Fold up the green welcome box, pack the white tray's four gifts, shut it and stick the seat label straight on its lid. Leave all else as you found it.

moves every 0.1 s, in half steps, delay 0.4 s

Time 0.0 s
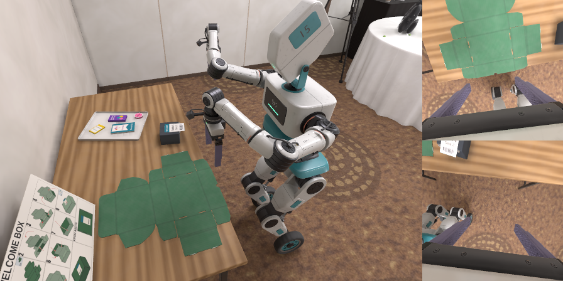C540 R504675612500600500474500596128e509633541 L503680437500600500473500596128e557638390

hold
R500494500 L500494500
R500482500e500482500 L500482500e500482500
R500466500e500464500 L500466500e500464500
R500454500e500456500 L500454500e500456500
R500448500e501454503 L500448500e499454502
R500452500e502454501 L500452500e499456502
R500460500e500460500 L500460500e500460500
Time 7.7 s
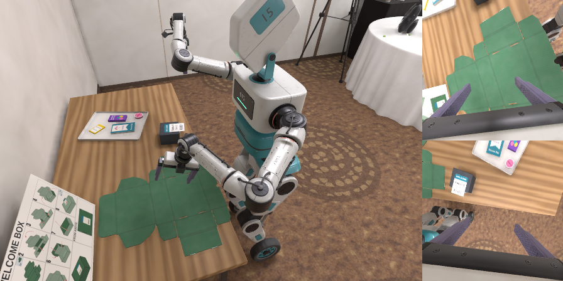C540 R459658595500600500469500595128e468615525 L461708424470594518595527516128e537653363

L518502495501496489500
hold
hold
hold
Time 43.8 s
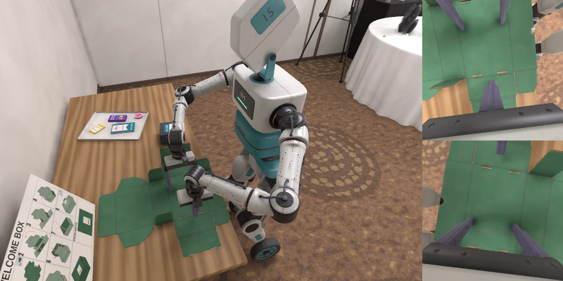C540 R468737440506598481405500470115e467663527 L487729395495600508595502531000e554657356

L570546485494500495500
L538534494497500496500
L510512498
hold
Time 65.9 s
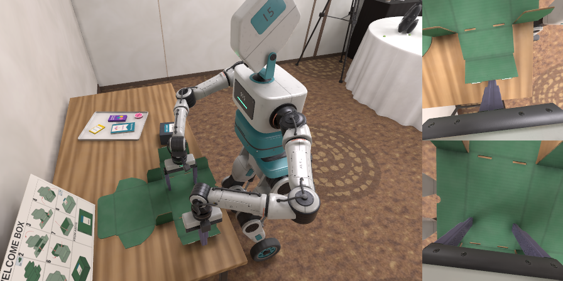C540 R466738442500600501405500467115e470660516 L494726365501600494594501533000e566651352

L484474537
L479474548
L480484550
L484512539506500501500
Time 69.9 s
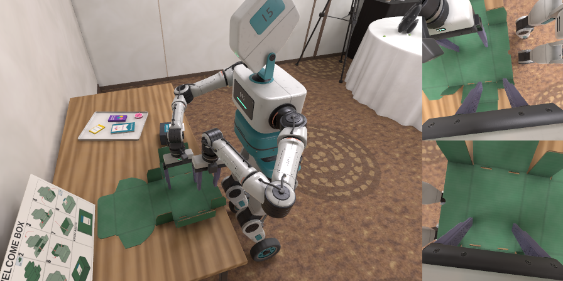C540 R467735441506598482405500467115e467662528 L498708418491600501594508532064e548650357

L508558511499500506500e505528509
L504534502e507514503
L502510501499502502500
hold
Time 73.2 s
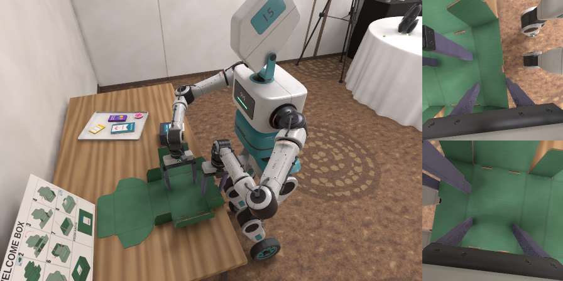C540 R467737441507598480405500468115e467664528 L501734430484599495594517531076e540664364

R502528501 L442484481503498493500
R500528500 L433496477503498495507
R496504498500500500500 L504504500500500500490
L531506510497500505475
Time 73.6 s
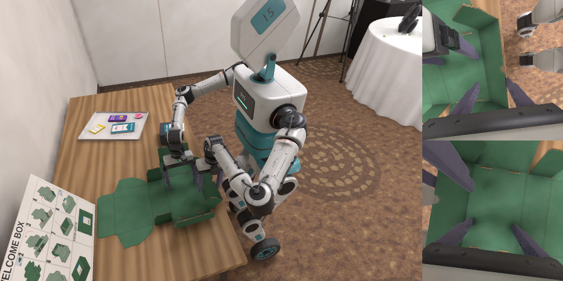C540 R467737441507598480405500468115e467664528 L498727429492600497594508532076e537660364

hold
hold
R502504501
R502502501
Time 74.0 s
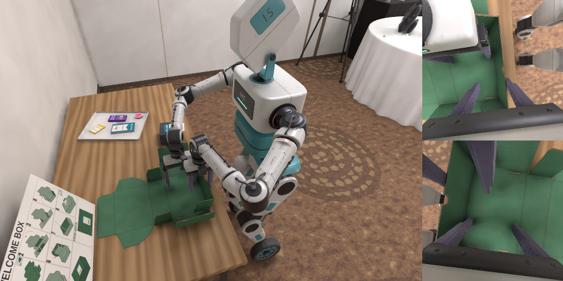C540 R466737441507598481405500468115e467664528 L492725427498600499595502532074e535659365

R496494509510502503500
R488488516522506506500
R486494520527504509500
R487506523527502509500
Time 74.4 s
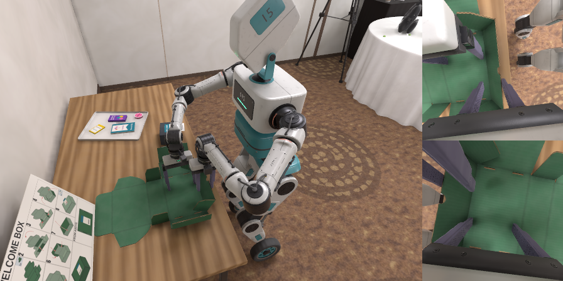C540 R466737441507598480405500468115e467664528 L494725428497600498595504532051e536659365

R492512516519500507500 L498500499
R497514507
R499516502
R499518502
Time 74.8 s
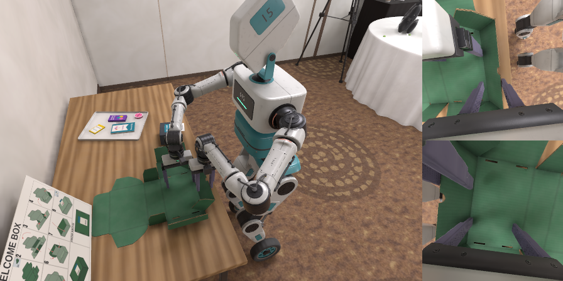C540 R464736444503600493404501471115e467661523 L493725428496600498595504532050e536659365

R499524502
R499530502
L490500493501504498500
L480498486504506495500
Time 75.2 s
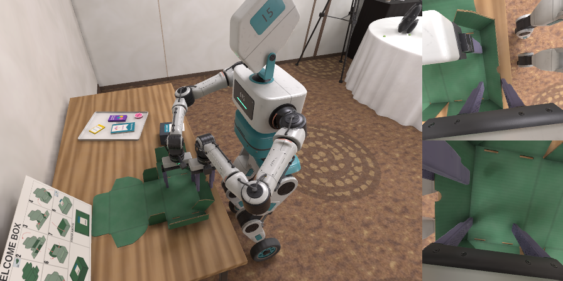C540 R463738446500600502404500471115e469660519 L493725428496600498595504532050e536659365

L470500483503504495500
L465504485500502496494
L464504487
L466508488499500502471
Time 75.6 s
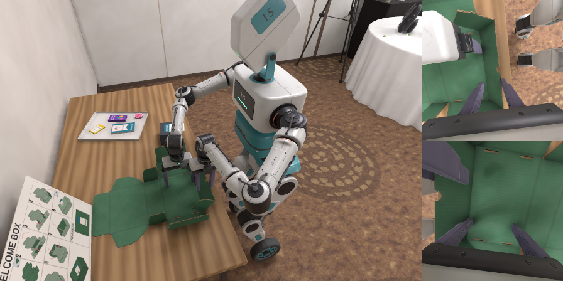C540 R463738446500600501404500471115e469661519 L493724428497600498595504531051e536658365

L486506493
L506506501501500503460
L513504502501498503472
L508504502499498502500
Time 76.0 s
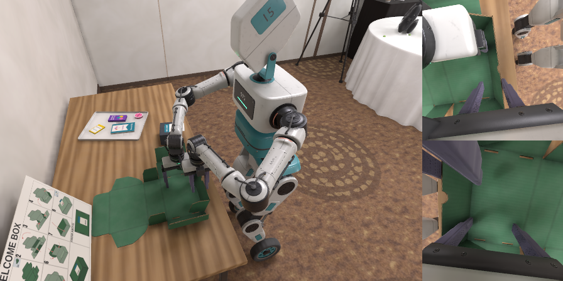C540 R463738446500600501404500471115e469661519 L488724425501600500596499529051e534658366

L508504502
hold
hold
R501528503502500501496
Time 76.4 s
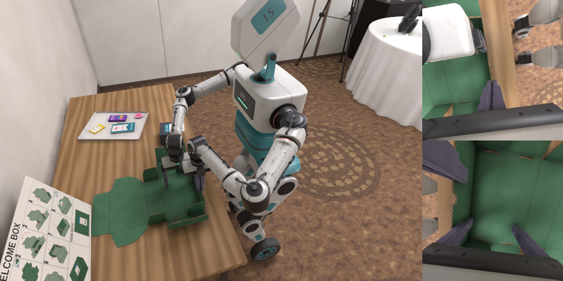C540 R463738446500600501404500471113e469661519 L489724425500600500596500529003e535658366

R500506504
R497478505502500501489
R468458502500500500500 L508504502
R433450492498500499495 L514506502
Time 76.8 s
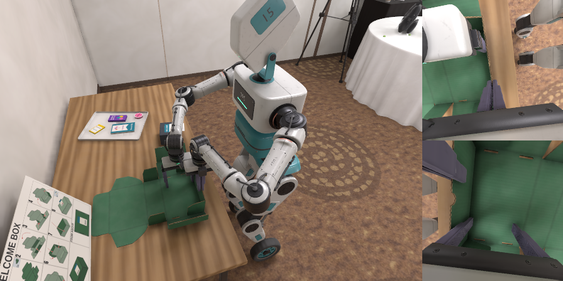C540 R463738446500600501404500471113e469661519 L489724426498600500596502529003e535658365

R409466487e504470473 L514506502
R400482483497500501500e509476458 L512508503
R412492484e514484451 L510514503
R431494487 L508518502
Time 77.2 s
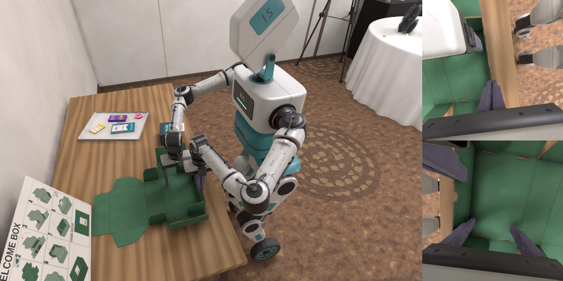C540 R460733446500600501404500471102e468658519 L489724426498600500596502529003e535658365

R460498492 L508520502
R484502497499500502497
hold
hold
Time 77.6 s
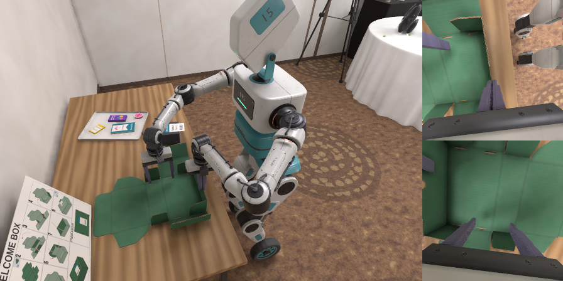C540 R440728443501600501404501471097e470653511 L491724426497600500596503529003e536658365

hold
hold
hold
hold
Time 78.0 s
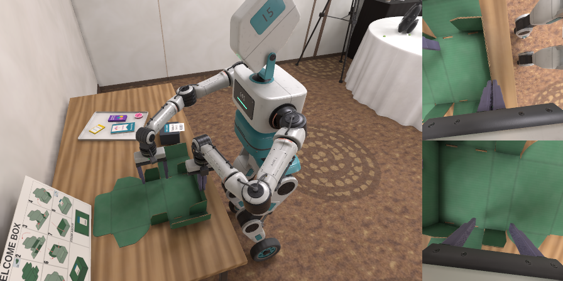C540 R435728443500600500404500471094e472652507 L491724426497600499596503529003e536658365

hold
R496502498
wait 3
R488504516 L502518501501500498500
R476508535500498500496 L496516498500500500500
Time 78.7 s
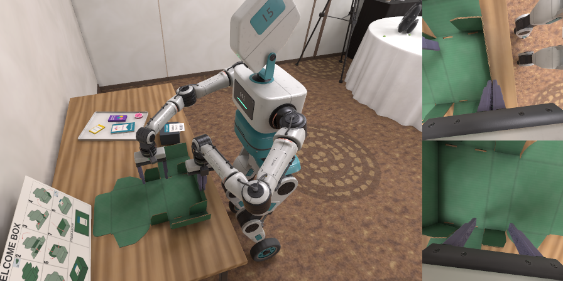C540 R435728443500600500404500471094e472652507 L491724426497600499596503529003e536658365

R471510542 L496514498
R476508537
R500506529 L498514499500498500500
R524502520 L496514498500496500500
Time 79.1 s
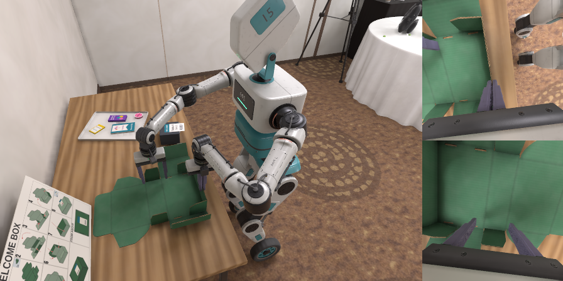C540 R434728444500600500404500471094e471653508 L491724426497600499596503529003e536658365

R526498515 L495514497501494498500
R523494511 L495514497501492498500
R524492509 L494514499500492500500
R523488507 L492514498499492502500
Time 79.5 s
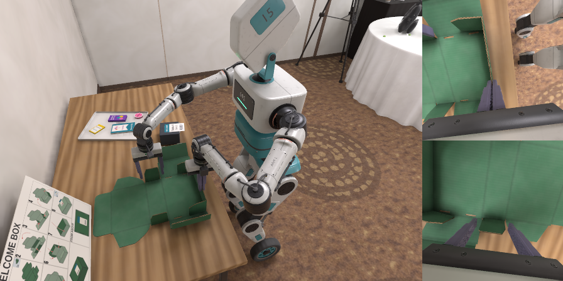C540 R430729452500600500405500470090e468654516 L490724426496600499595504530002e536658365

R523486507
R526486506501500494488
R524484505e496488509
R521480501502500496478
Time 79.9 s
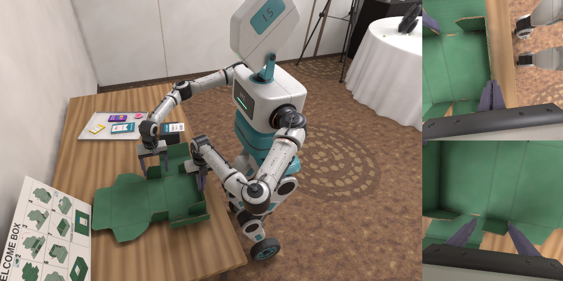C540 R434727455498600500404498470092e466654523 L490724426498600500595502531004e535658365

R524482501
R528486502502500496484
R523484502501500498500
R528488502
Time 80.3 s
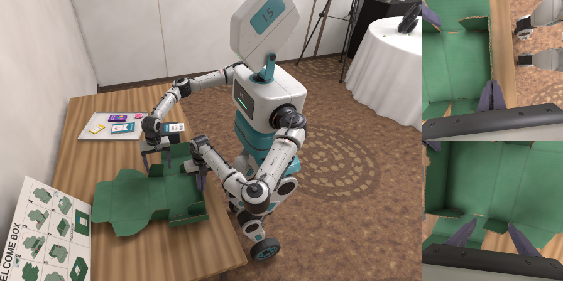C540 R438723456499600499404499471092e464652527 L490724426499600500595501532005e535659365

R530494503
R527498504
R514502502
R504502500
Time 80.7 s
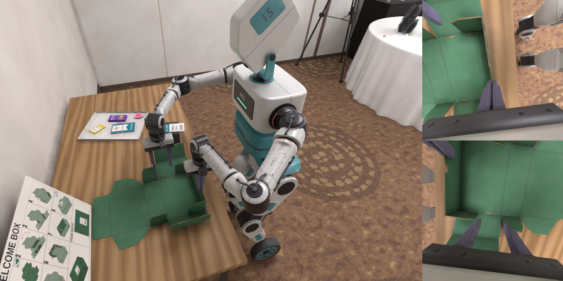C540 R443719457500600500404499470066e464650529 L489724426496600499594504533003e535659365

hold
hold
R478496494500498500507 L501516498
R456492490500498500518 L499518497500498500500
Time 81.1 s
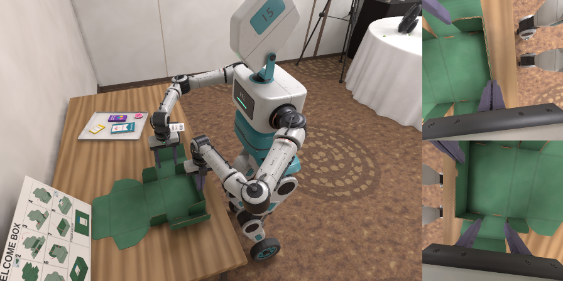C540 R449718457500600500404500470066e463650531 L489724426496600499594504533002e535659365

R438490486501498498500
R426490482500496500529
R421496480
R425508482
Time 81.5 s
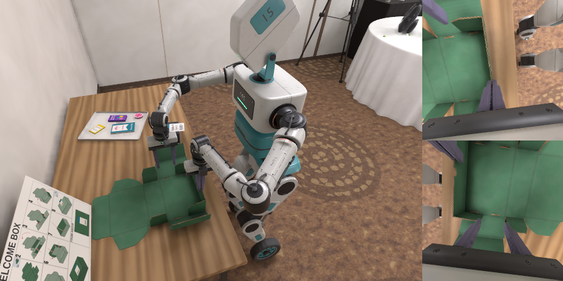C540 R446717457500600500405500470066e464650530 L489724426496600499594504533002e535659365

R448536488
R474562494499500502500
R489566499
R498554499499500502495
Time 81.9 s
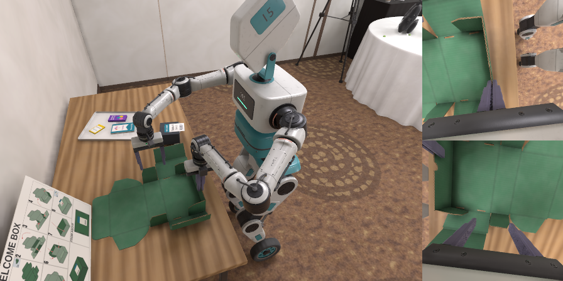C540 R430716453501600500405501468095e466648520 L489724426496600499594504533002e535659365

R510530503e493512514
R521510508e484500532
R523502509 L499518497500496500500
R519502507 L497518496500494500500
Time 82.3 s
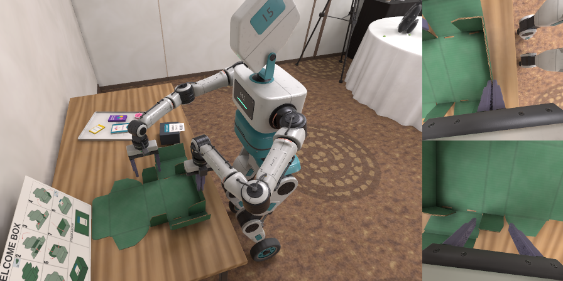C540 R425727452501600500405501468095e469652512 L489724426496600499594504533002e535659365

R522500506 L495518496501492498500
R524496505
R521492503 L493518497499492502500
R521488503 L491516496499492502500
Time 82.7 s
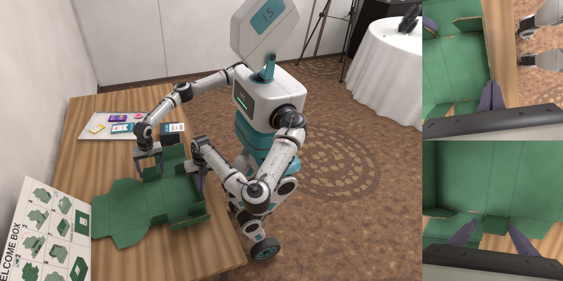C540 R429729454499600499405499468091e467653518 L489724426495600499594505533002e535659365

R523484502
R525484503503500495493
R523484502 L493512497498494504500
R521488501
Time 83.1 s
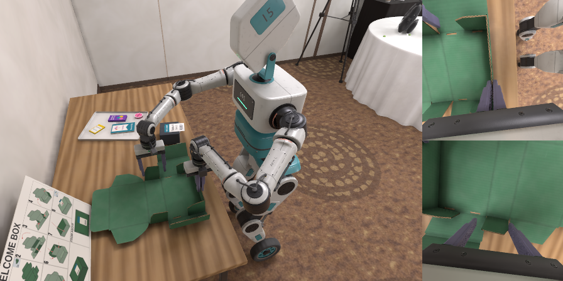C540 R432727455498600499405498468092e466653522 L488725426497600500593503535004e535659365

R515496501
hold
R501500498
hold
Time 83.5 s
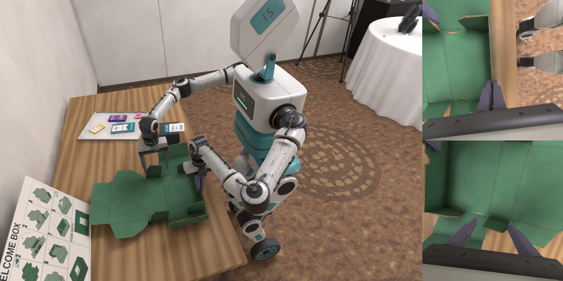C540 R435723455499600500405499468091e465651524 L488725426498600500593502536005e535659366

hold
hold
R501484494500496500486
R499466488500494500460 L505510498
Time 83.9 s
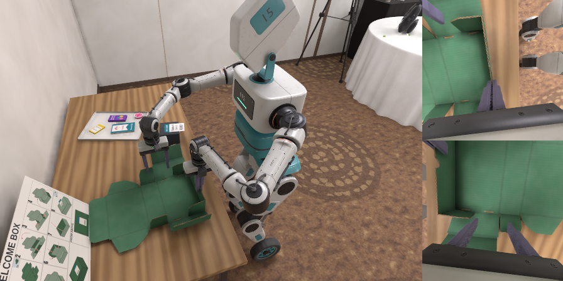C540 R437723455500600500405500468085e465651525 L487725426495600499593505537002e535659366

R479462488500494500460 L514510502501500498500
R459472494500496500460 L526510506501502498500
R448486511500498500460 L535510510502504496500
R447498528499498502460 L534510512
R460506536499500502460 L523510509503502495500
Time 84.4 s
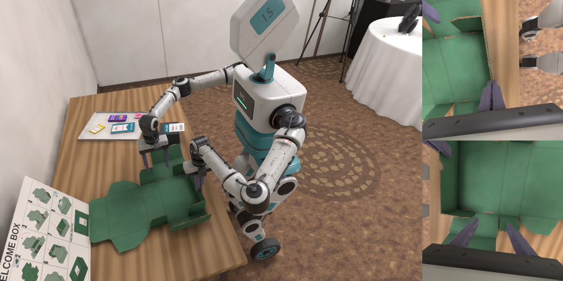C540 R437719454500600500406500466070e465649523 L487725426495600499593505537002e535659366

R476508537500500500460 L512512503
R490506522500500500472 L510516503
R497502507 L510522503
hold
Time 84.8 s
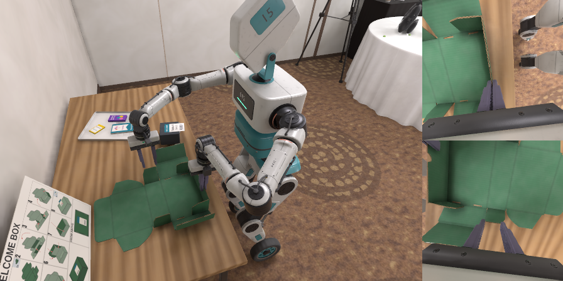C540 R427715456500600500407500464045e465647520 L492725427494600498593507536003e537660365

hold
L508522502
hold
hold
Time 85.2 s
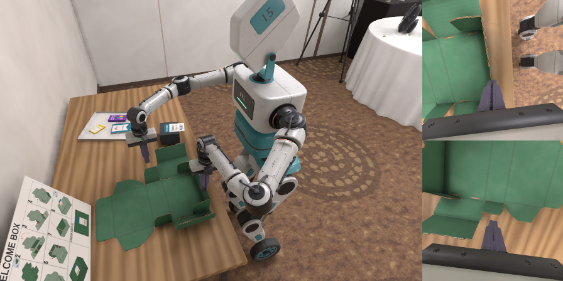C540 R424716461500600500407500464000e464648524 L493725427493600498593507535003e537660365

hold
R502518501
R504536502e500512504
R503542504502502501500e501512503
R504538500
R508524488
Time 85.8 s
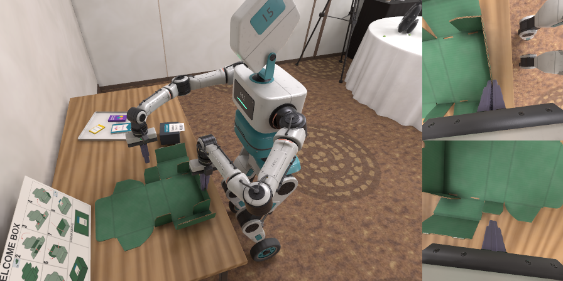C540 R424716461500600500407500464000e464648524 L493725427493600498593507535003e537660365

R509508477
R505500480498500499500
R503496484496500498500
R509488471493500497500
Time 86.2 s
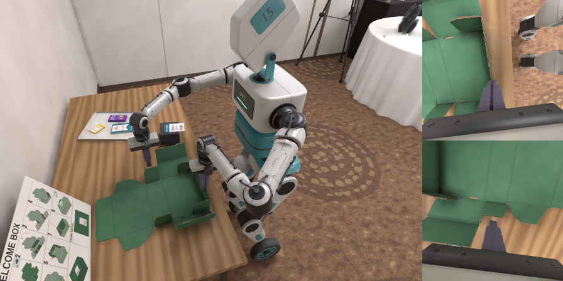C540 R425724462500600500406500465000e465651525 L493725427493600498593507535003e537660365

R516480452487500494500
R521486443483500494500
R521498443483500494500
R519512442483500494500
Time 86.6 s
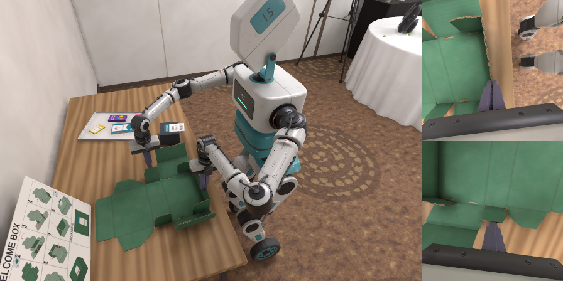C540 R426724458500600499406500465000e466651522 L493725427493600499593507535003e537660365

R518526444483500494500
R517538451483500494500
R513542460485500495500
R510542469491500496500
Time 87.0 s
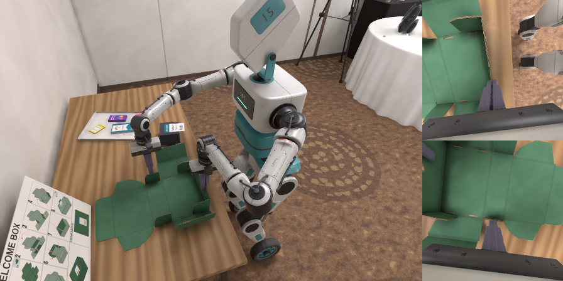C540 R431722447505599488406500465000e467652519 L493725427493600499593507535003e537660365

R506540478
R502534486
R501520494501500503514
R497490501507500503507
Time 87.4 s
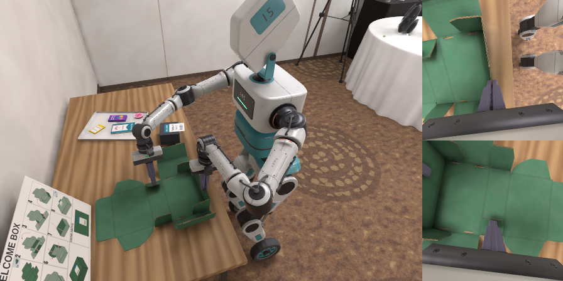C540 R435729436509597476406500465000e469658515 L493725427493600499593507535003e537660365

R492462507517500506540
R488464506523500509540
R486478502526500510540
R484490510524500509540
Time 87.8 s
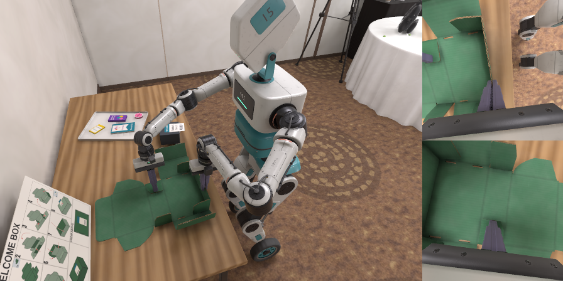C540 R436735433509596475407500465000e472661511 L493725427493600499593507535003e537660365

R488498525519500507540
R489506528513500504540
R494506513505500503521
hold
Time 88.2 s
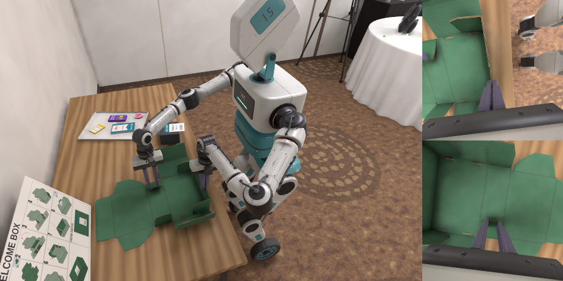C540 R434729434504599490407500464036e476653500 L493725427493600499593507535003e537660365

hold
hold
hold
hold
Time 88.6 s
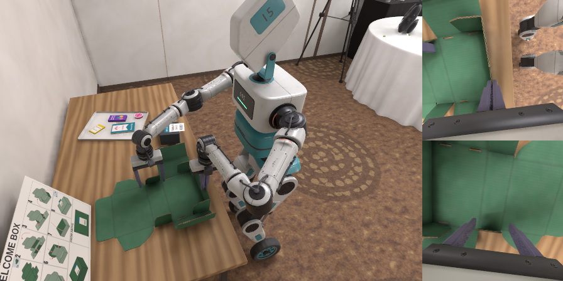C540 R432728438500600500407500464095e479652496 L493725427493600499593507535003e537660365

hold
hold
hold
R492504516
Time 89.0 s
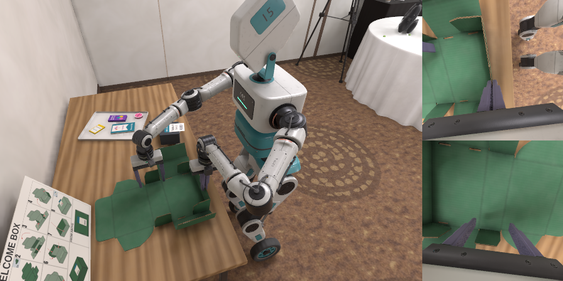C540 R432728438500600500407500465095e479652497 L493725427493600499593507535003e537660365

R488506534501502498500
R485508544e465502559
R490508540498500499495 Le496500503
R502504528
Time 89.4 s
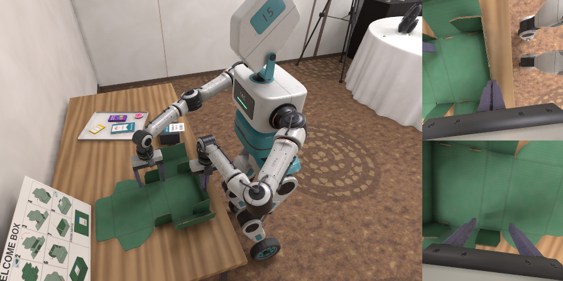C540 R432728438500600500407500464095e479652497 L493725427493600499593507535003e537660365

R515502514
R521502508
R522502510
R520498510
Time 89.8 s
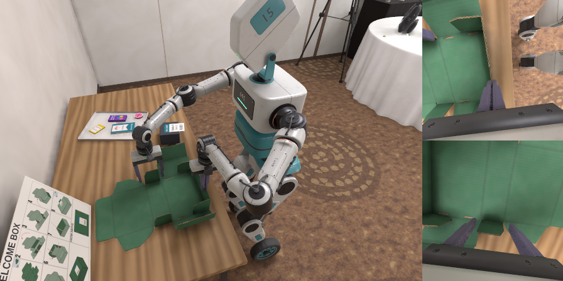C540 R430730447500600499406500465095e471653509 L493725427493600499593507535003e537659364

R520496510502500496500
R518490509
R519488507
R520484505
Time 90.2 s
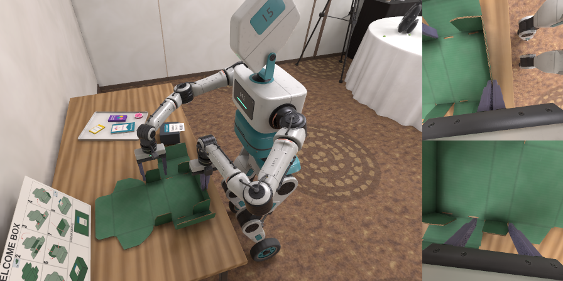C540 R434729450499600499406499465091e468654516 L493725427494600499594506534003e537659364

R522482506501500498493
R522482506
R513484504
R504492502
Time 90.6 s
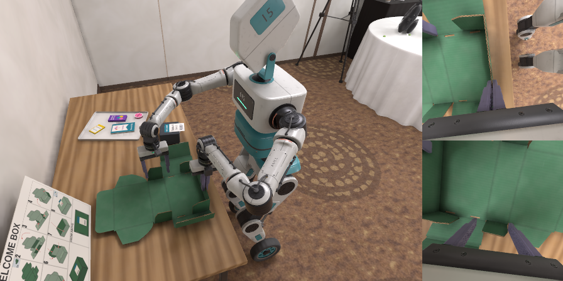C540 R437727451499600499406499465092e466653520 L493726428495600499594505533003e537659364

hold
hold
hold
hold
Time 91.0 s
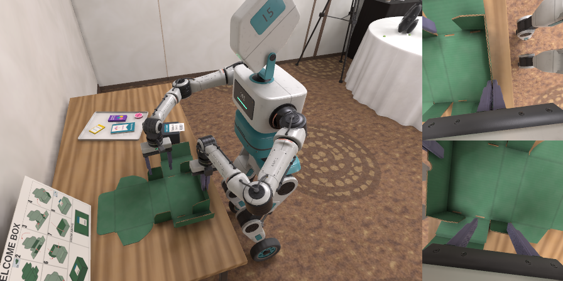C540 R441723453500600499406499465085e465652524 L494726428495600499594505533003e537659364

R497488496501510498500
R496474494501520498494
R493468492500528500500
R490472493500534500490
R491484496500536500500
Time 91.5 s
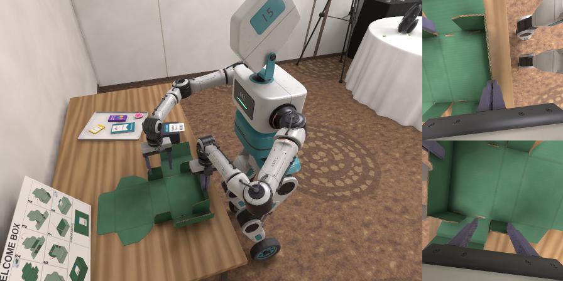C540 R441723453500600500406500465085e465652524 L494726428495600499594505533003e537659364

R492496498500536500485e499492493
R491500500500536500500
R491500500500536500496
R491502500500536500500
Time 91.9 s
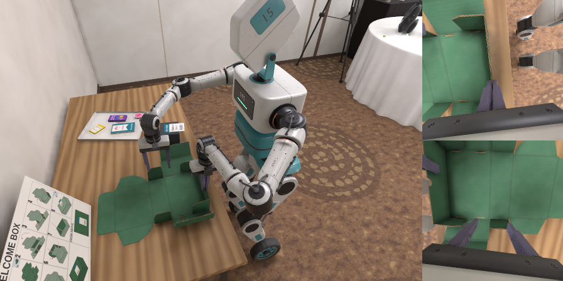C540 R439716451501600500401501485085e465649522 L494726428495600499594505533003e537659364

R491502500500536500496
R491502500500536500500
R489500499500534500496
R489500499500534500500
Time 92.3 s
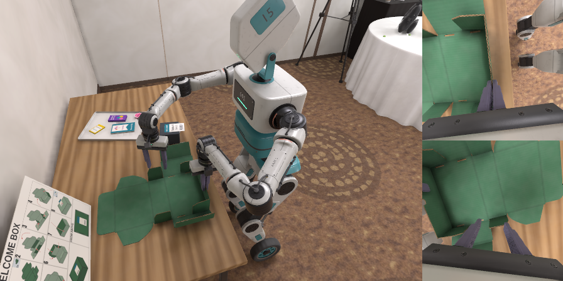C540 R438715451500600500401501513066e465648521 L494726428495600499594505533003e537659364

R490500502500536500495
R490502502501536498500
R491502500501536498496
R492502498500536500500e500494496
